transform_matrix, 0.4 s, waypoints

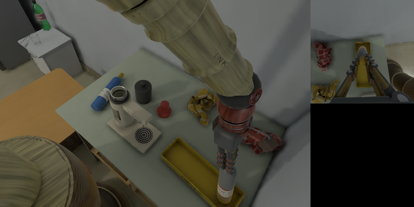R 509 -354 254, 0 -30 -95, -100 -1 0, 20. Camera 219 -325 801, 42 40 -81, 71 -71 2
matrix: 0.007 -1.000 0.004 0.509 -0.955 -0.008 -0.297 -0.354 0.297 -0.002 -0.955 0.254; gripper: 0.020

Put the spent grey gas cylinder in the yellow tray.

matrix: 0.152 -0.983 -0.101 0.506 -0.940 -0.111 -0.323 -0.220 0.306 0.144 -0.941 0.173; gripper: 0.000
